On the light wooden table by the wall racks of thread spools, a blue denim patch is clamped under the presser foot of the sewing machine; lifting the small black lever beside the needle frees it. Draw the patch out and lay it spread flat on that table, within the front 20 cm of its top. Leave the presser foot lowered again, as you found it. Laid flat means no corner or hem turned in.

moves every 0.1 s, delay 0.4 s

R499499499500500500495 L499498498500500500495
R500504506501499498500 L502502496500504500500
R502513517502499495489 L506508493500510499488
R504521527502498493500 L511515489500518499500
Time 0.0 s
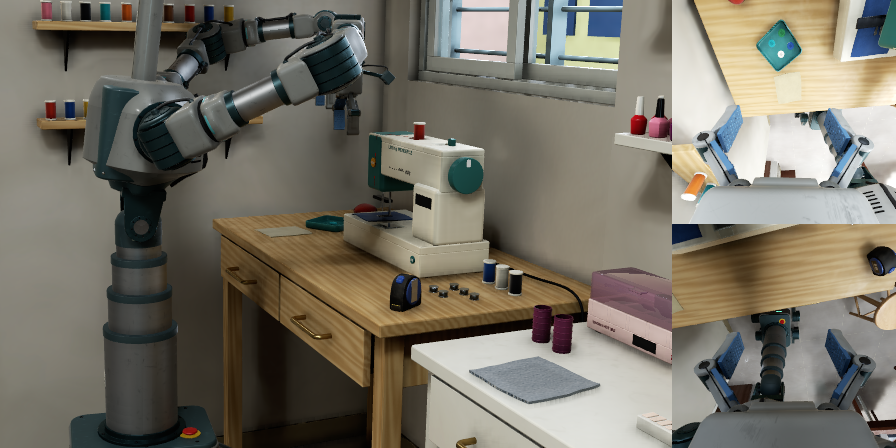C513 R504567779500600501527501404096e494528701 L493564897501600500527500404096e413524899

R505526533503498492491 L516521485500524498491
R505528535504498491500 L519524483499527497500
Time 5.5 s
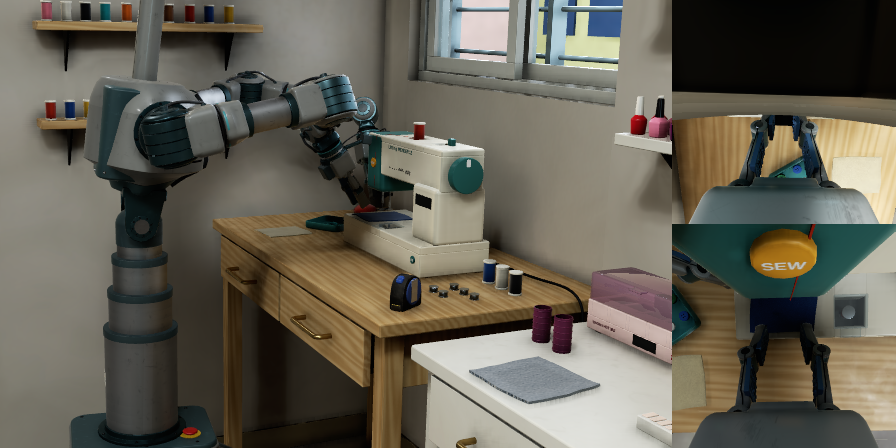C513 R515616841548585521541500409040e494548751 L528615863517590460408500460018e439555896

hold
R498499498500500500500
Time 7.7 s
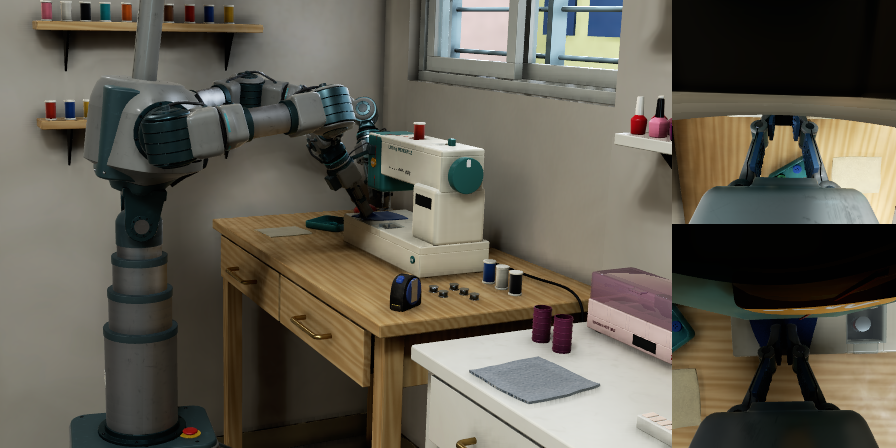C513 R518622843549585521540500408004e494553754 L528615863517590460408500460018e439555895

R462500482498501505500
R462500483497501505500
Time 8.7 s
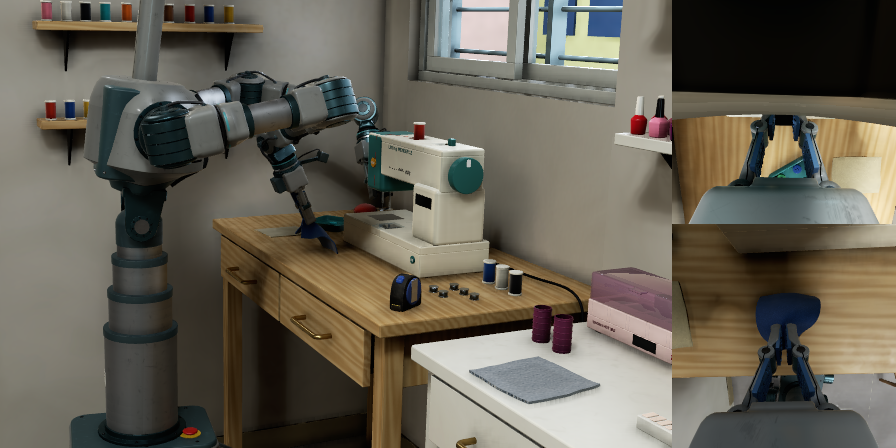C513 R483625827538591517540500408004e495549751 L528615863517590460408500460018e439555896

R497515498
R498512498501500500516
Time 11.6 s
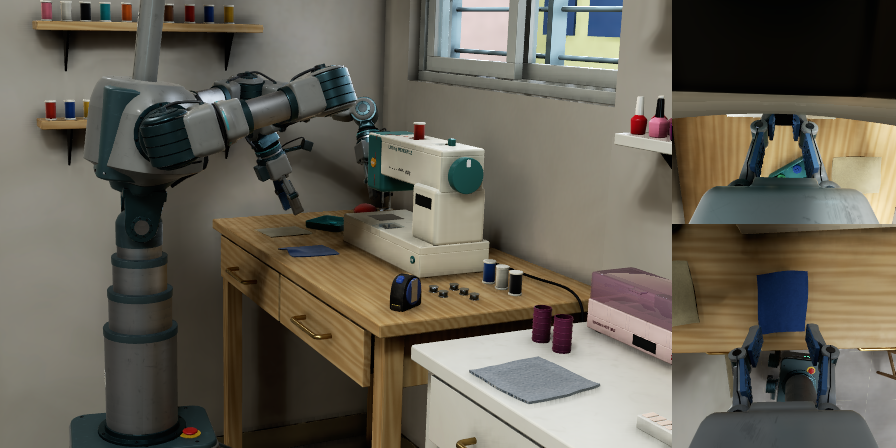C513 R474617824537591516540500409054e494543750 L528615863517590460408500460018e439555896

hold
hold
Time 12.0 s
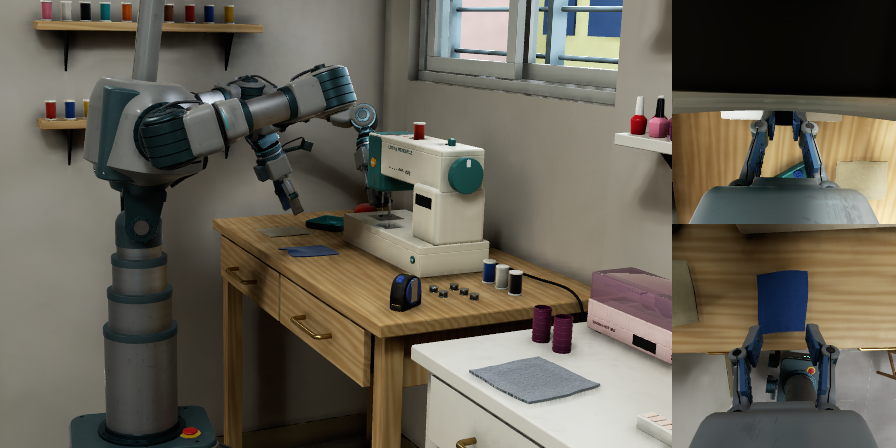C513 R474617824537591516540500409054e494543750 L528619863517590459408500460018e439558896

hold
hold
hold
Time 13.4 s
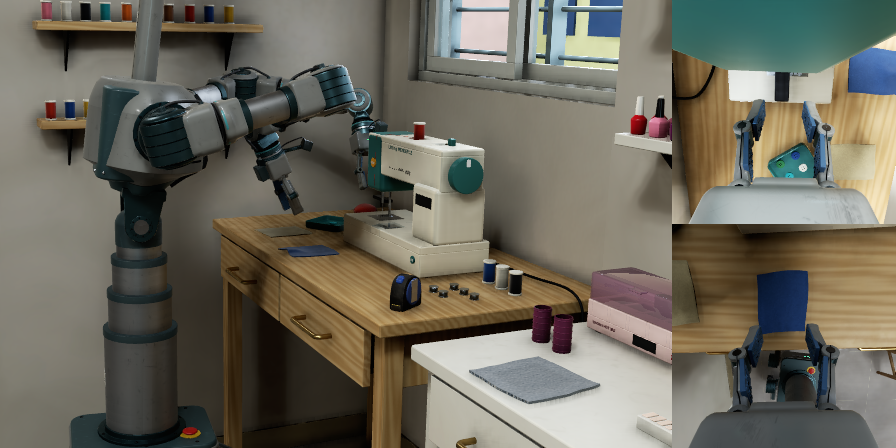C513 R474617824537591516540500409054e494543750 L524608869518590460408500460046e434552898

hold
L499499498
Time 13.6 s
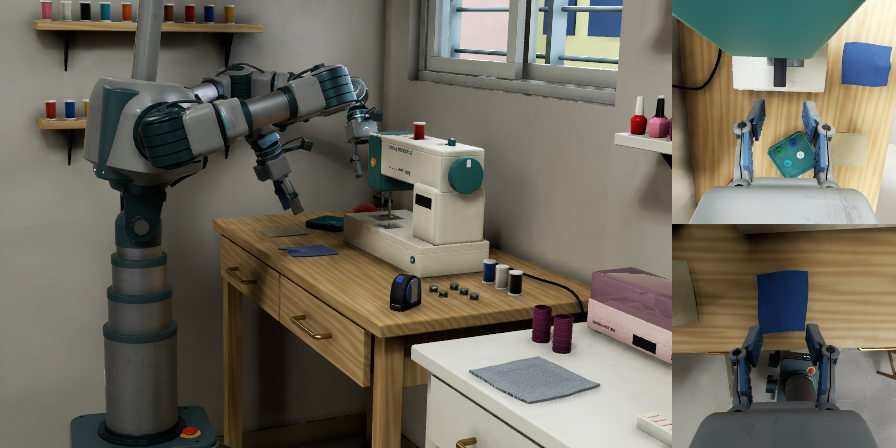C513 R474617824537591516540500409054e494543750 L521601873518590460408500460046e431550900

hold
hold
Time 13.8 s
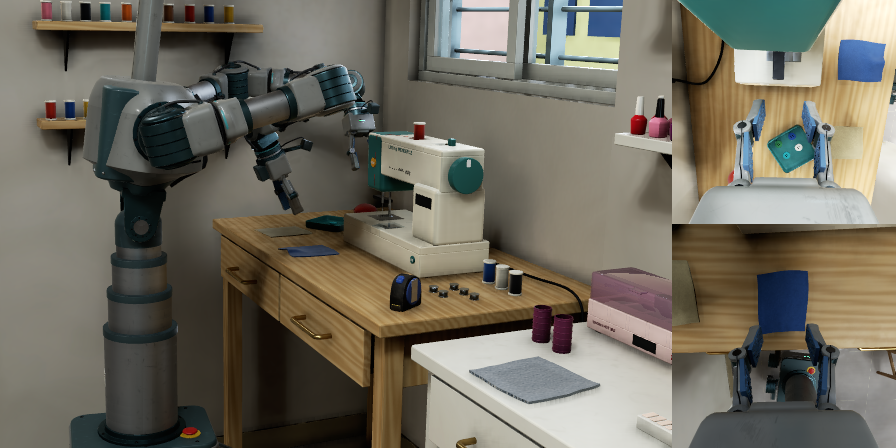C513 R474617824537591516540500409054e494543750 L519598876518590460408500460046e429549901

hold
hold
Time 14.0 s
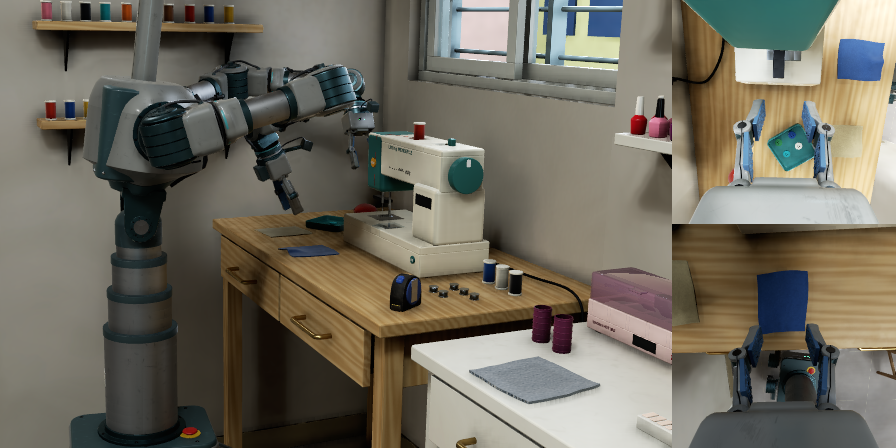C513 R474617824537591516540500409054e494543750 L519598876518590460408500460046e429549901

hold
hold
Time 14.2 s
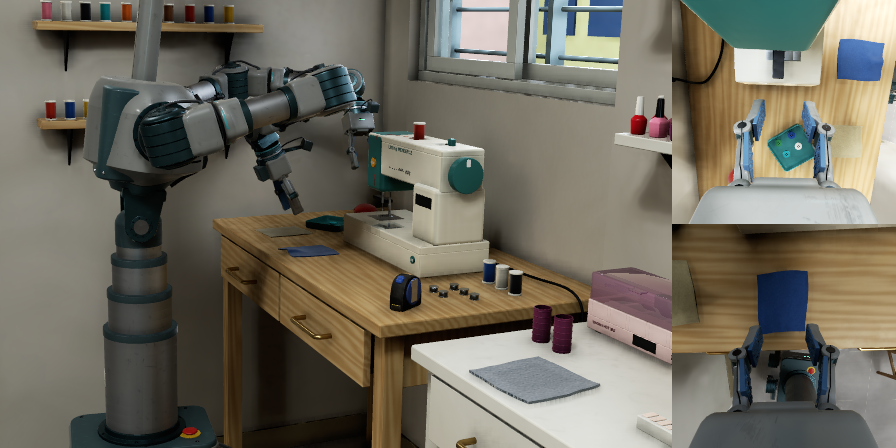C513 R474617824537591516540500409054e494543750 L519598876518590460408500460046e429549901

hold
hold
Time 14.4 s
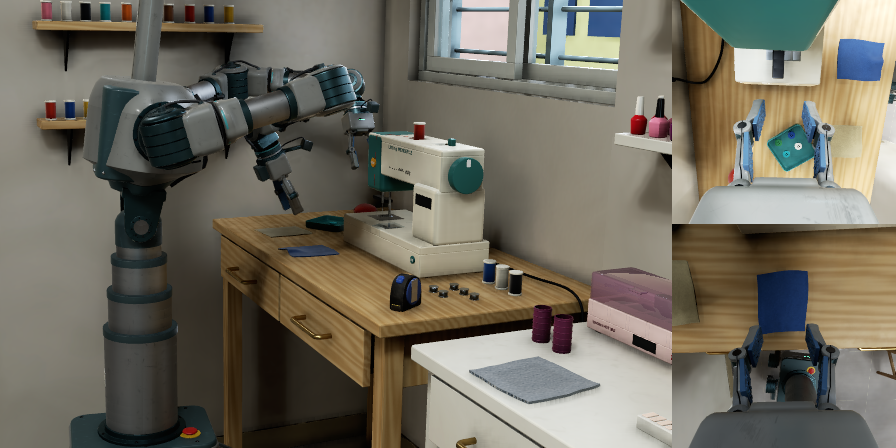C513 R474617824537591516540500409054e494543750 L519598876518590460408500460046e429549901

hold
hold
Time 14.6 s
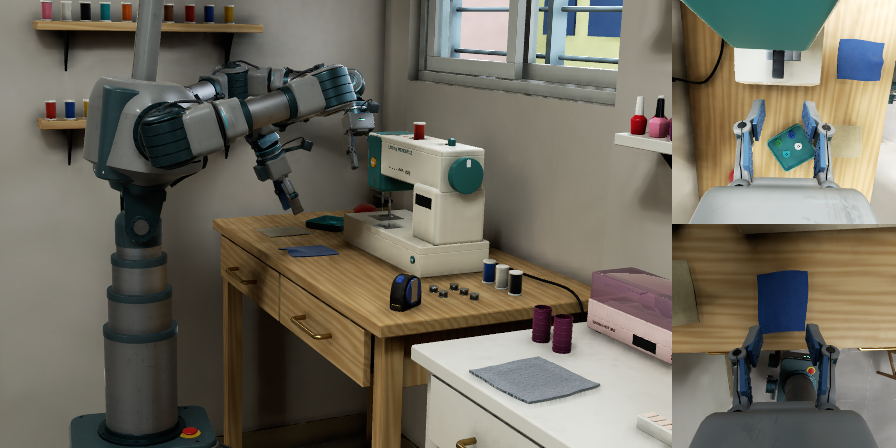C513 R474617824537591516540500409054e494543750 L519598876518590460408500460046e429549901

hold
hold
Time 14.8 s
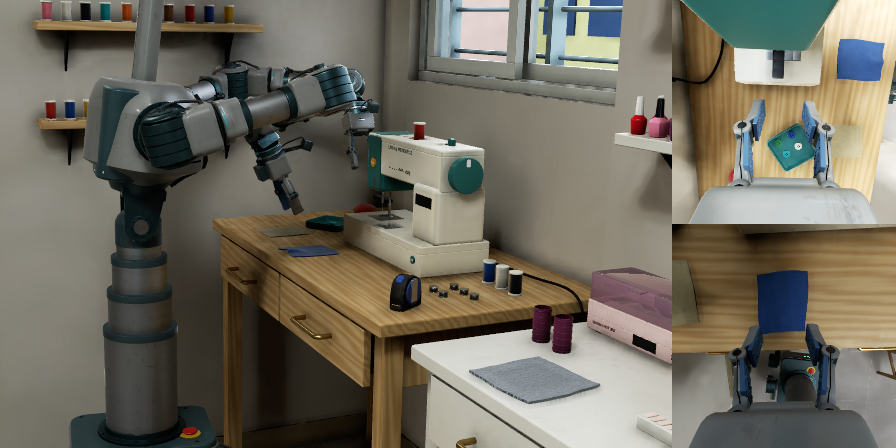C513 R474617824537591516540500409054e494543750 L519598876518590460408500460046e429549901

done
